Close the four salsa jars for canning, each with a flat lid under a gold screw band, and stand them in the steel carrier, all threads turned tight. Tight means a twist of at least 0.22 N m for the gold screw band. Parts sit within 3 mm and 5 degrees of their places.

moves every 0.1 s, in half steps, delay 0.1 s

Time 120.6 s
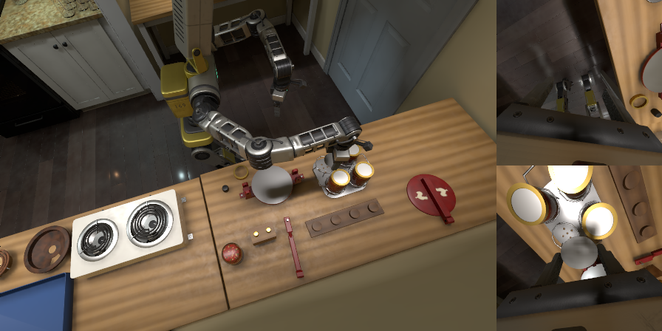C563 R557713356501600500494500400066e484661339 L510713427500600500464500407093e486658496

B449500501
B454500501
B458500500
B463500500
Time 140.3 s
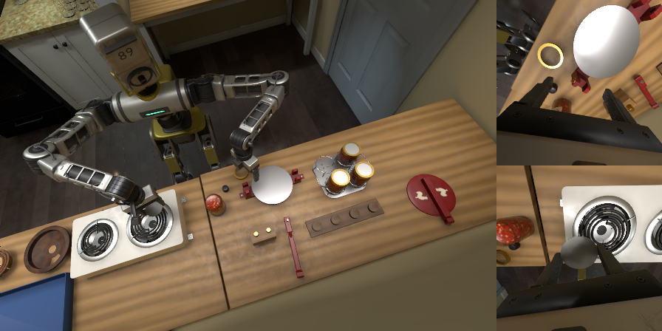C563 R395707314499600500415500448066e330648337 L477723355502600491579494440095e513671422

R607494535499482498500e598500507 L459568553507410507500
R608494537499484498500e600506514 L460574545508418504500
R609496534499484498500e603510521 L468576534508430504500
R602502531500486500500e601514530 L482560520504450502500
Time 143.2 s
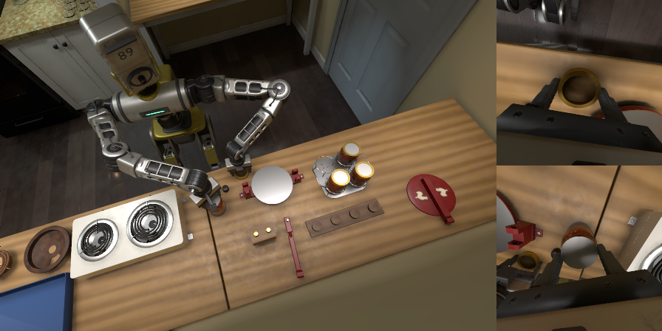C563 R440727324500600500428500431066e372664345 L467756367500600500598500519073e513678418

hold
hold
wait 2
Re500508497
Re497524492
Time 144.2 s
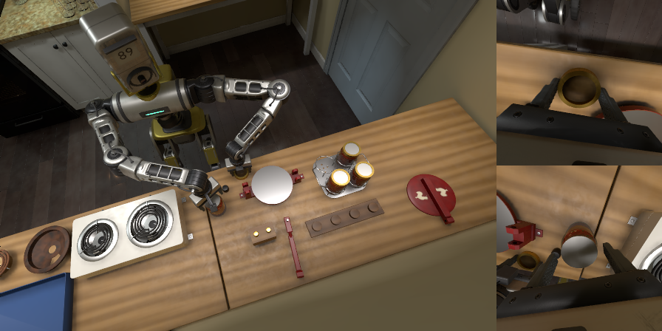C563 R440727324500600500428500431087e371672343 L467756367500600500598500519073e513678418

Re502530499 Le502494496
hold
hold
hold
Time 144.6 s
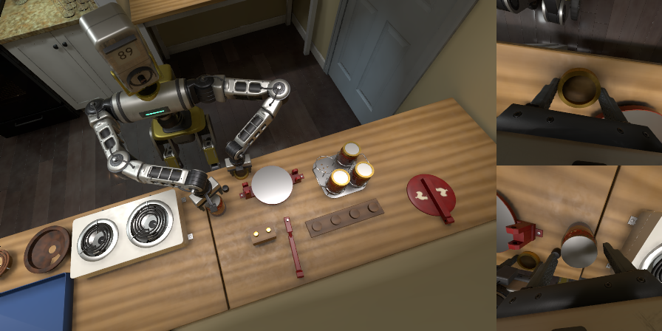C563 R440727324500600500428500431087e371676343 L467756367500600500598500519073e513677417

hold
R500484500497500500500 L500486500500498500500
R500470500492500496523 L500470500500496500500
R496474505482504488500 L498450497500486500500
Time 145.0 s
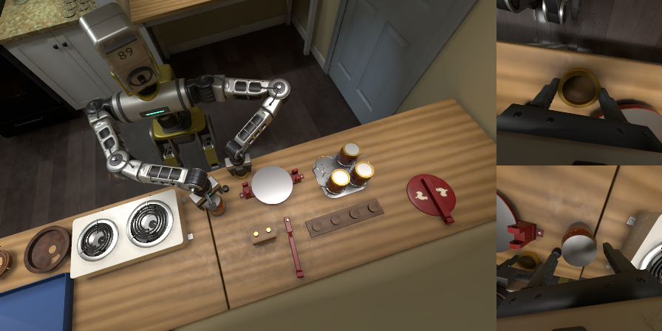C563 R440723324501600497428499431101e370674342 L467753367500600500598500520073e513677418

R492484513469506480500 L497436495500474500500
R489494515461508476500 L495428493500464500500
R488506521458508471500 L494416492500452500500
R486518525453508467500 L494404487500442500500
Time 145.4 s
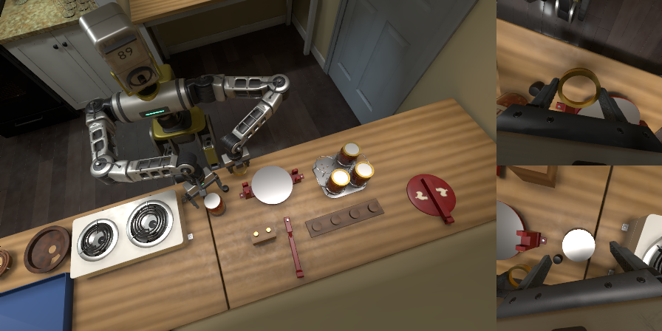C563 R438722326516595473424494435110e360673337 L466739366500600500591500541073e513674420

R484522526449508462500 L488396479502432499500
R483522529448508461500 L482396471503424500500e488454462
R485522527447508459500 L471410452500420500500e480446443
R487520526446506457500 L460428433500418500500e469444424
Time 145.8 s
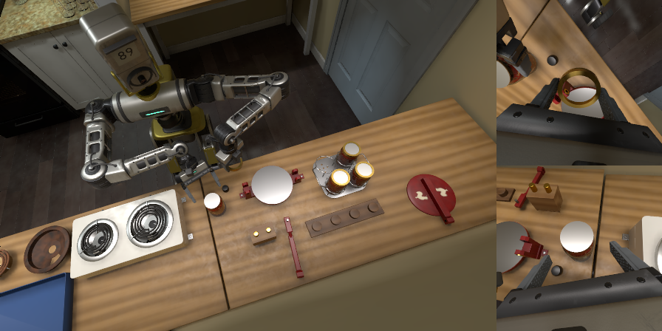C563 R434727333539565435418493444110e351676334 L462714359500600500550500587073e510664412

R491524518449504458500 L450454418500420500500
R497528509455504460500 L445478407500420500500
R504524499467502470500 L443494404498424501500
R509516489477500482500 L443504404498428501500
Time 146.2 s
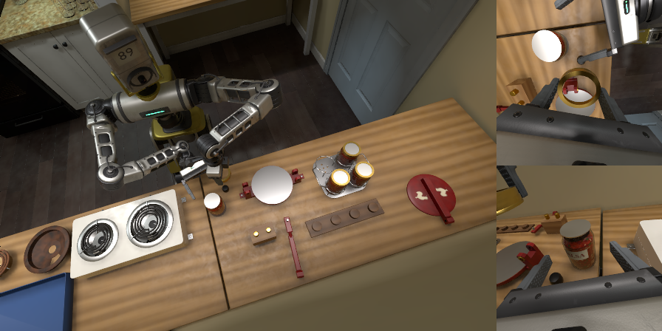C563 R433733335551527418415499447110e357687336 L450708339500600501492499600073e499655391

R508506490489500491500 L448518412497438500500
L457530428497450500500
L476534456497466500500
R500500500 L493534483498482501500e491508487
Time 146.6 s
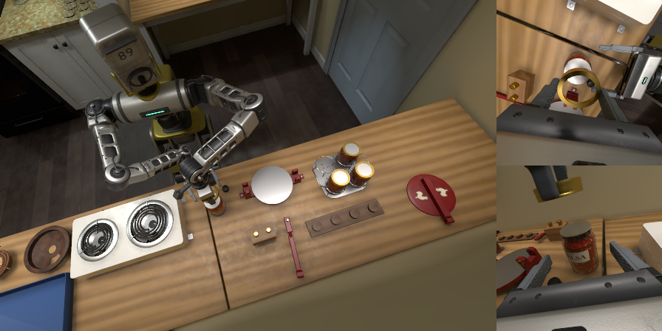C563 R434734334552520417415500447110e358688337 L440712324500600500455500589073e488655377

L502522499500492500500e500500500
hold
hold
hold
hold
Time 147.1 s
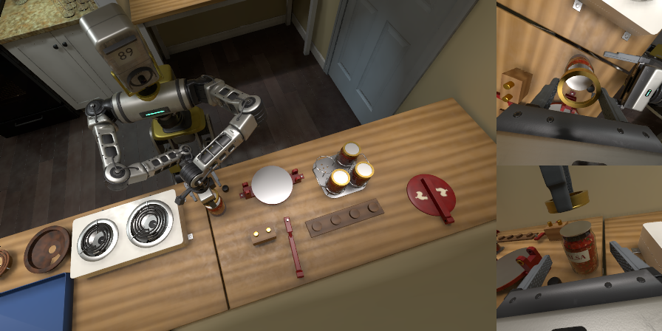C563 R434734334552521417415500447110e358688337 L440715324500600500451500587073e488655377

R506506488
R513514476
R521524464
R527528455
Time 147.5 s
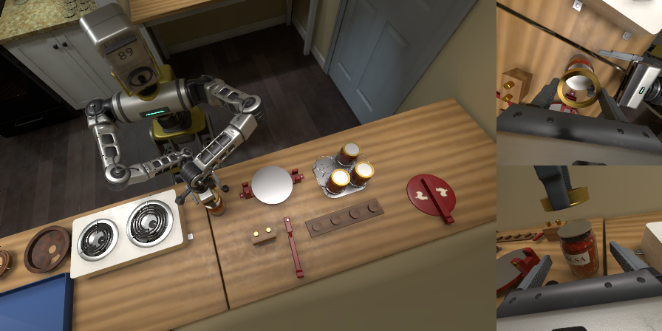C563 R436736330552521417415500447110e358689337 L441715324500600500451500587073e488655377

R528522456
R524512461
R516506474
R510502486
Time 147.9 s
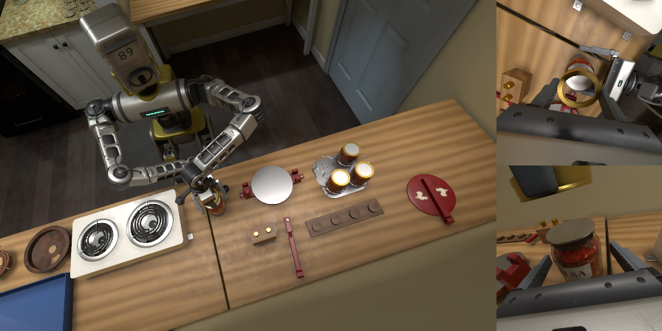C563 R442740321551520417415500447110e359691338 L441715324500600500451500587073e488655377

L500506500
R502500499500500500460 L500516500
R500500500500500500460 L498530501
R500500500500500500460 L498538501498500501500
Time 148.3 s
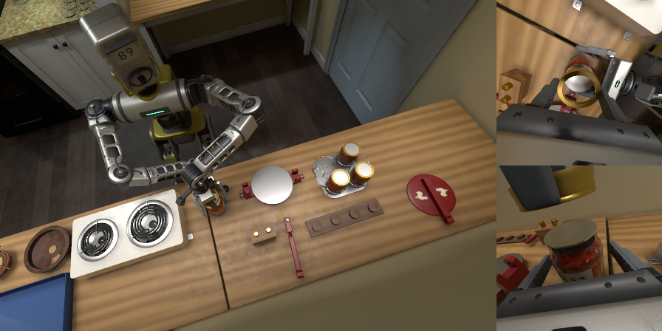C563 R443740320552521417415500447093e359691338 L440718324500600500451500587073e488656377

R500500500500500500483 L498540501
L500536500
L500524500
L500514500
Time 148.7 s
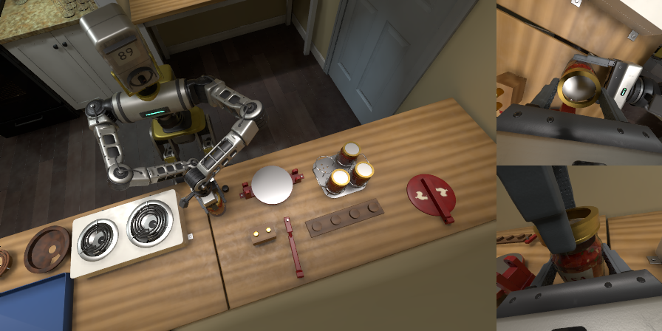C563 R443740320552521417415500447077e359691338 L440726324500600500451500587073e489660376

hold
hold
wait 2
L500504500
L500508500500504500500
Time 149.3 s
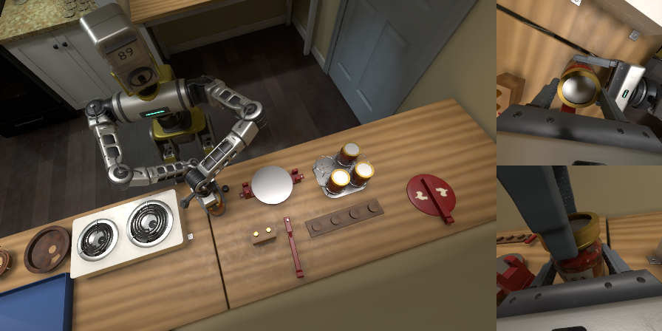C563 R443740320552521417415500447077e359691338 L440727324500600500451500587073e489660376

L500506500500522500500
L500504500500544500500
L500504500500570500500e499502498
L501504502500592500500
